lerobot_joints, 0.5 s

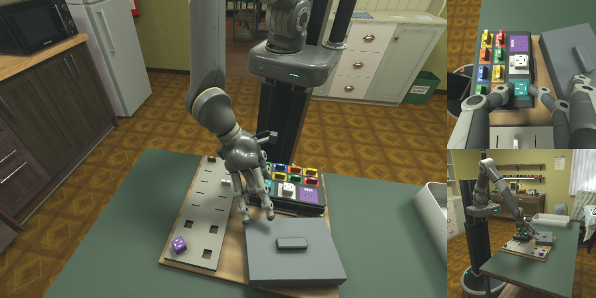R joints 18 46 24 112 12 45 -48, 506 161 88, -18 51 -84, 96 29 -2, 24, tips 0 -26 176, 30 106 172, 0 22 178, -30 120 161. Torso joints 835. Base. Camera 898 283 580, -61 -41 -68, -54 84 -1
{"j1.pos": 17.7, "j2.pos": 45.5, "j3.pos": 23.5, "j4.pos": 112.0, "j5.pos": 12.4, "j6.pos": 44.6, "j7.pos": -47.8, "grip.pos": 16, "thumb_x.pos": 0.0, "thumb_y.pos": -25.9, "thumb_z.pos": 176.0, "index_x.pos": 30.3, "index_y.pos": 105.6, "index_z.pos": 171.9, "middle_x.pos": 0.0, "middle_y.pos": 21.5, "middle_z.pos": 177.9, "ring_x.pos": -30.3, "ring_y.pos": 119.8, "ring_z.pos": 161.4, "t1.pos": 835.2, "forward.pos": 0.0, "left.pos": 0.0, "turn_left.pos": 0.0}

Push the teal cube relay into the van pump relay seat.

{"j1.pos": 17.7, "j2.pos": 45.4, "j3.pos": 23.5, "j4.pos": 112.0, "j5.pos": 12.3, "j6.pos": 44.8, "j7.pos": -47.8, "grip.pos": 24, "thumb_x.pos": 0.0, "thumb_y.pos": -30.7, "thumb_z.pos": 175.5, "index_x.pos": 30.3, "index_y.pos": 118.6, "index_z.pos": 162.3, "middle_x.pos": 0.0, "middle_y.pos": 28.6, "middle_z.pos": 177.9, "ring_x.pos": -30.3, "ring_y.pos": 123.4, "ring_z.pos": 158.4, "t1.pos": 835.4, "forward.pos": -0.1, "left.pos": 0.0, "turn_left.pos": 0.0}
